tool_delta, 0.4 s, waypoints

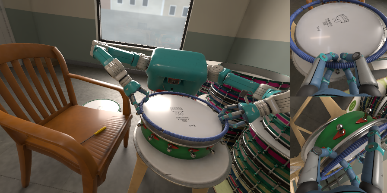R 34 323 544, 71 69 -16, 67 -73 -17, 12, tips 0 -13 111, 88 0 115, 0 12 110, -84 0 117. L 371 310 453, -76 62 20, -24 -55 80, 12, tips 0 14 122, 10 0 121, 0 -12 121, -11 0 121. Camera 959, 5 46 88, 99 -11 0

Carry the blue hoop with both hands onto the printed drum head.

R501500496500500500521t500489500i508500494m500509502r487500490 L496497494500500500516t500504501i510500502m500490503r486500503
